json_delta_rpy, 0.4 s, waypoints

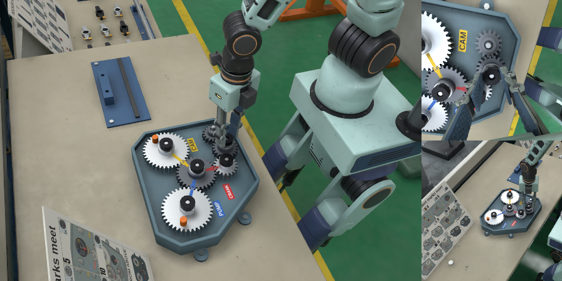R 299 -32 101, 0 0 -100, -91 -41 1, 31. Base. Camera 605 551 828, -27 -60 -75, -94 34 7

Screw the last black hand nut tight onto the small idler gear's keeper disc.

{"arm": {"position": {"x": 0.0, "y": 0.0, "z": 0.1}, "rotation": {"roll": 0.0, "pitch": -0.1, "yaw": 0.1}, "grip": 0.34}}
